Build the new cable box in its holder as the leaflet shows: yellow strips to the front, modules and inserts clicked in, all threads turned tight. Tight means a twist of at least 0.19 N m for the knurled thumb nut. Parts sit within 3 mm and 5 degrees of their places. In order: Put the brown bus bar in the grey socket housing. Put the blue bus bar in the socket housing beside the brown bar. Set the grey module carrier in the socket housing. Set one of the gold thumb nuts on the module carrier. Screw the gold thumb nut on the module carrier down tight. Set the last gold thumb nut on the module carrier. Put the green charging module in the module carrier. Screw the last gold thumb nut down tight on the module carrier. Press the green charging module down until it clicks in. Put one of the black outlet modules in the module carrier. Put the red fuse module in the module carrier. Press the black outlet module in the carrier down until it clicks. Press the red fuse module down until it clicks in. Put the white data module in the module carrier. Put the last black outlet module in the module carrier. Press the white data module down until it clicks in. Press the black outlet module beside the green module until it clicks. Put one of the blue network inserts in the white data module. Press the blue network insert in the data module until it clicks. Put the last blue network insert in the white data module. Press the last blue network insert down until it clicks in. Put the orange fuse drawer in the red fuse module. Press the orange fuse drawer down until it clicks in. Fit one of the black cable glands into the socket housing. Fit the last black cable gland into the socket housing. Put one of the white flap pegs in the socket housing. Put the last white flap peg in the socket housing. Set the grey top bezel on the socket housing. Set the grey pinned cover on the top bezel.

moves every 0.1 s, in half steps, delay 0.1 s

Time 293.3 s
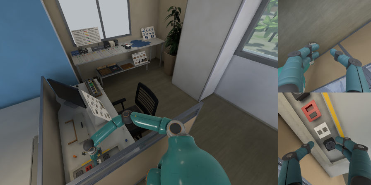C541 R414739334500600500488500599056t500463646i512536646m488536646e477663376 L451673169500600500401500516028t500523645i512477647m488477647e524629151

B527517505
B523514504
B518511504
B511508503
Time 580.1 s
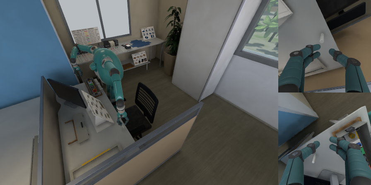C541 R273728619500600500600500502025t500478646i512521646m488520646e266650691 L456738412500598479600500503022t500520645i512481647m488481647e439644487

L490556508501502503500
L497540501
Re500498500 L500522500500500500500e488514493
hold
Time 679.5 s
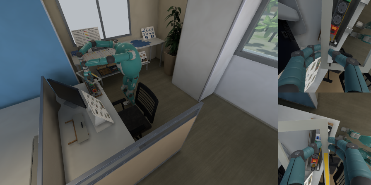C541 R306707617505600503567495574014t500484645i512516646m488516646e331637684 L342707546497600494566507575014t500516645i512485646m488485647e419639551

R511550516500516500500 L477550500500516500500
R513560517500518500500 L470558499500518500500
R522564513498518499500 L475562495500518500500
R529564510498518499500 L481564493498518499500
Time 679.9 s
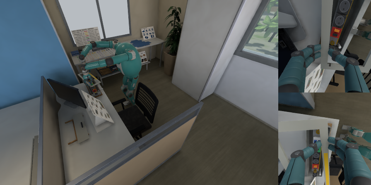C541 R309719621505600502575494566014t500484645i512515646m488516646e330641687 L337719546497600494574506566014t500516645i512485646m488485647e413646555

R534560506500518500500 L487562490498518499500
R536560503500516500500 L493562489500518500500
R532558501500512500500 L494558490499514502500
R525554501500510500500 L495552492499510502500
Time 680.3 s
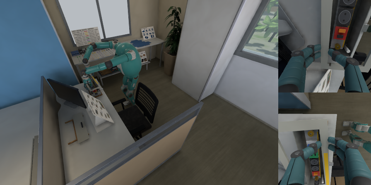C541 R317733621506600501583494555014t500484645i512515646m488516646e328647688 L334733544496600495583506556014t500516645i512485646m488485647e408657560

R513538501500506500500 L498538496500506500500
R504522500 L499524497
R500510500
L502502501
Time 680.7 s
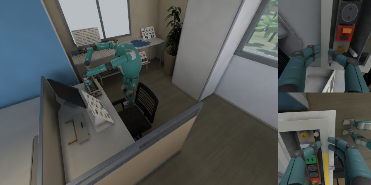C541 R319741621506600501585494552014t500484645i512515646m488515646e329651687 L333741543496600495585506553014t500516645i512485646m488485647e406664564

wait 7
L501498498
hold
hold
R499500497502502501500 L498504496502500501500
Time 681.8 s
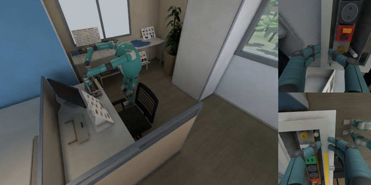C541 R319741621506600501585494552014t500484645i512515646m488515646e329652687 L333741543496600495585506553014t500516645i512485646m488485647e406664564

R498502496 L495508492
R498504496 L498510496502502501500
R500506500502500501500 L498506499
hold
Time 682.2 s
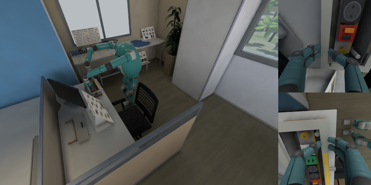C541 R319742620506600502586494552014t500484645i512515646m488515646e329652686 L333743542495600496585506552014t500516645i512485646m488485647e405667566

L500500500
hold
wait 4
R499500502499500502500 L500500500499500502500
R499502502
